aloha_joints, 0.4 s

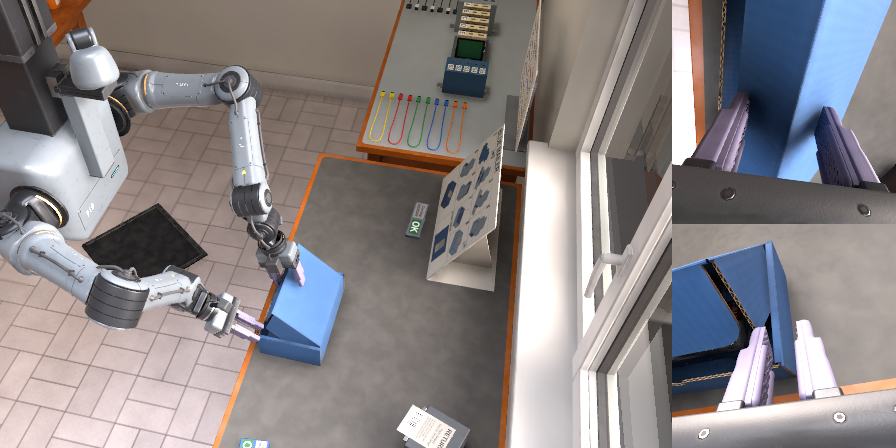R joints 105 27 -143 124 -26 -62 -13, 500 -149 871, 78 8 -62, 0 -99 -13, 22. L joints 106 4 -120 87 -60 2 84, 546 2 908, 26 0 -97, 97 0 26, 55. Torso joints 382. Base. Camera 906 -1010 2310, -15 65 -74, 97 23 0
[1.845, 0.067, -2.093, 1.518, -1.046, 0.043, 1.458, 0.59, 1.832, 0.479, -2.502, 2.170, -0.447, -1.087, -0.230, 0.24, 0.382, 0.000, 0.000, 0.000]

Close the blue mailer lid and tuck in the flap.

[1.815, 0.061, -2.150, 1.681, -0.998, -0.280, 1.603, 0.57, 1.825, 0.860, -2.178, 2.134, -0.771, -0.671, -0.103, 0.32, 0.383, 0.000, 0.000, 0.000]
